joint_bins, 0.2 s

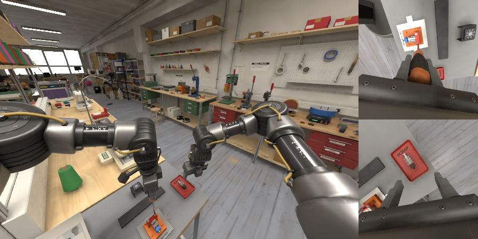R joints 107 37 -119 115 -63 -13 -14, 542 -264 146, 31 0 -95, 0 -100 0, 70. L joints 112 -8 -108 89 -69 22 96, 475 -49 213, 0 0 -100, 100 -3 0, 30. Torso joints 842. Base. Camera 136 -34 673, 85 -33 -40, -36 -93 0

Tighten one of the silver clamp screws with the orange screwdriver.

129 128 128 128 128 128 128 162 128 129 129 130 128 127 213 0 127 128 128 128
